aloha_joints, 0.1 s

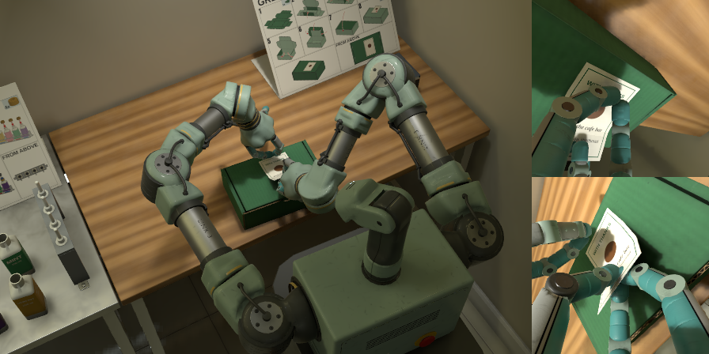R joints 112 4 -125 131 -164 101 107, 481 -23 910, 75 -1 -67, -67 1 -75, 0, tips 0 -9 146, 5 2 146, -5 2 145. L joints 100 14 -105 75 -87 75 12, 571 -20 911, -1 -34 -94, 93 -34 12, 74, tips 0 118 121, 8 -4 147, -7 -4 147. Torso joints 297. Base. Camera -450 381 2262, 56 -21 -80, -40 -92 -4
[1.741, 0.251, -1.833, 1.308, -1.517, 1.315, 0.214, 0.52, 0.000, 0.118, 0.121, 0.008, -0.004, 0.147, -0.007, -0.004, 0.147, 1.960, 0.078, -2.177, 2.290, -2.871, 1.764, 1.872, 0.00, 0.000, -0.009, 0.146, 0.005, 0.002, 0.146, -0.005, 0.002, 0.145, 0.297, 0.000, 0.000, 0.000]

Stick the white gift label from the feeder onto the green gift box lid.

[1.717, 0.249, -1.838, 1.326, -1.533, 1.282, 0.246, 0.51, 0.000, 0.118, 0.122, 0.007, -0.004, 0.147, -0.007, -0.004, 0.147, 1.967, 0.068, -2.190, 2.294, -2.865, 1.751, 1.895, 0.15, 0.000, 0.012, 0.133, -0.020, -0.012, 0.125, 0.018, -0.010, 0.126, 0.296, 0.000, 0.000, 0.000]
